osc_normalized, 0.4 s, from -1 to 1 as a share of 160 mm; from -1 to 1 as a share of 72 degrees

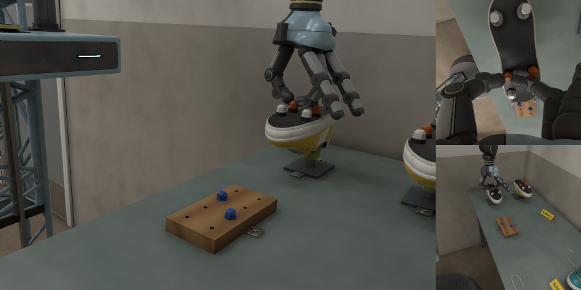R 548 346 953, 0 0 -100, 94 -33 0, 9, tips 0 -18 158, 30 121 160, 0 14 160, -30 122 160. Camera 819 -349 1083, -52 80 -30, 83 55 6

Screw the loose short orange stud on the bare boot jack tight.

[-0.006, -0.006, 0.001, 0.004, 0.002, -0.599, 1.00, 0.000, 0.018, -0.005, 0.000, -0.059, 0.041, 0.000, -0.007, -0.003, 0.000, -0.062, 0.041]
